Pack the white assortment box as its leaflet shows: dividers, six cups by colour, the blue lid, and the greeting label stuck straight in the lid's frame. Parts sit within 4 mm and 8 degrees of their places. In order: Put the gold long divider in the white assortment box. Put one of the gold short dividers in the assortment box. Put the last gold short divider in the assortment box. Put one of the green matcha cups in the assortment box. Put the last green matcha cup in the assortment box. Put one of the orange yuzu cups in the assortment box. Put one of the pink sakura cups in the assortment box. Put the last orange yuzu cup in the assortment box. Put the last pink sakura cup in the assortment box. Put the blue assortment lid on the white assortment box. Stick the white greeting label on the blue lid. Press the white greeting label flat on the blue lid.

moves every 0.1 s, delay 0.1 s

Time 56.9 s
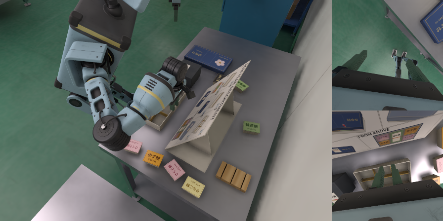C553 R509681391500600500447500415020e457648339 L515670562500600500496500400110e467635618

hold
R500497500e501500501 L500496500e501499500
R500490500e502498502 L500490500e503498499
R501482500e502493502 L501483500500500499500e503494499
R500477500500500499500e502489503 L500478500e503490498
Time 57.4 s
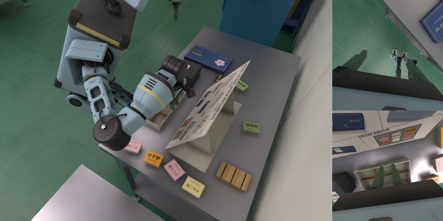C553 R509679391500600500447500415020e458648339 L515667562500600500496500400110e468634618

R500472500e503487503 L500472500e505487498
R500476500e502487503 L499476500e503488497
R500477500e501484503 L500477499e501485498
R500478500e499481503 L500478500500500499500e500482498
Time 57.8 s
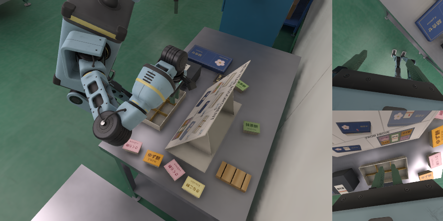C553 R509669391501600500447500415020e459642340 L515657562501600500496500400110e469630617

R500476500e498479503 L500476500e499481498
R500476500500500499500e497478503 L499476500e498480498
R500475500e497478503 L499476500e498479497
R500478500e497479503 L500478500e498480497
